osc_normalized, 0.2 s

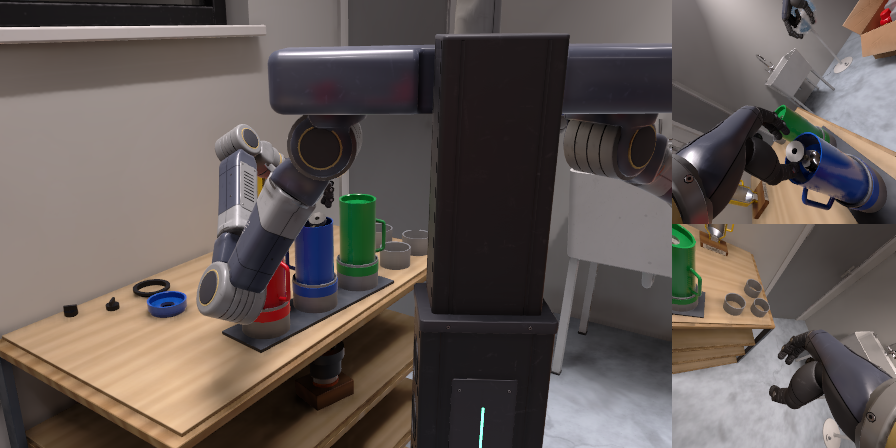R 476 -184 279, 0 0 -100, 96 28 0, 43, tips 15 17 124, 24 76 125, 6 76 125, -10 40 66, -22 39 59. L 420 264 243, 36 -15 -92, -51 79 -33, 46, tips 15 -17 124, 24 -77 125, 6 -77 125, -10 -40 66, -22 -40 59. Base. Camera -827 140 615, 95 6 -31, 6 -100 -1

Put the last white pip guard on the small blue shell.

[0.000, 0.000, 0.000, 0.000, 0.000, 0.000, 0.09, 0.000, 0.000, 0.000, 0.000, 0.000, 0.000, 0.000, 0.000, 0.000, 0.000, 0.000, 0.000, 0.000, 0.000, 0.000, 0.011, -0.005, -0.030, -0.021, 0.016, 0.001, 0.04, 0.000, 0.000, 0.000, 0.000, 0.000, 0.000, 0.000, 0.000, 0.000, 0.000, 0.000, 0.000, 0.000, 0.000, 0.000, 0.000, 0.000, 0.000]
